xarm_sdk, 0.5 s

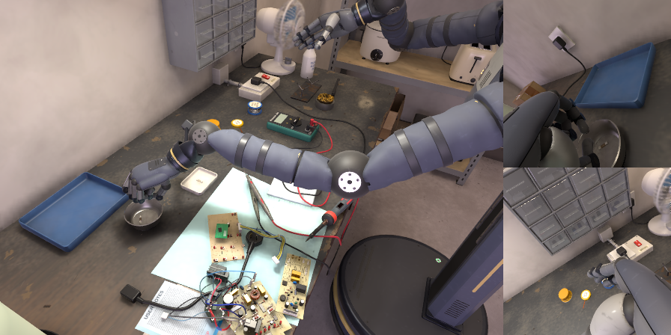R 554 -19 1066, 43 70 -58, 75 -63 -20, 96, tips 15 -12 123, 21 106 124, 4 106 125, -13 107 122, -28 104 102. L 726 499 810, 14 26 -96, -69 -67 -28, 1, tips 18 -35 105, 18 -58 107, 6 -43 70, -10 -40 63, -21 -40 56. Camera 269 852 1383, 34 -68 -65, -88 -48 4
right.set_servo_cartesian([553.5, -19.0, 1066.1, -160.4, -52.4, 34.2])
right.set_gripper_position(850)
right.move_thumb(14.9, -12.0, 123.1)
right.move_index(21.1, 105.6, 124.2)
right.move_middle(3.9, 106.3, 125.3)
right.move_ring(-12.6, 106.7, 121.6)
right.move_little(-28.2, 104.3, 102.2)
left.set_servo_cartesian([725.7, 498.6, 810.0, -163.7, 4.8, -44.2])
left.set_gripper_position(5)
left.move_thumb(17.8, -35.1, 105.3)
left.move_index(18.5, -57.7, 106.9)
left.move_middle(6.3, -43.4, 70.1)
left.move_ring(-9.6, -39.9, 62.6)
left.move_little(-21.0, -39.6, 56.2)

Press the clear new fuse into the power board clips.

right.set_servo_cartesian([553.8, -19.5, 1066.1, -160.4, -52.4, 34.1])
left.set_servo_cartesian([699.8, 390.5, 805.9, -171.6, -4.6, -18.3])
left.set_gripper_position(36)
left.move_thumb(17.8, -33.8, 106.6)
left.move_index(17.8, -60.9, 108.4)
left.move_middle(6.3, -43.8, 74.7)
left.move_ring(-9.5, -40.0, 66.4)
left.move_little(-21.2, -39.2, 59.8)
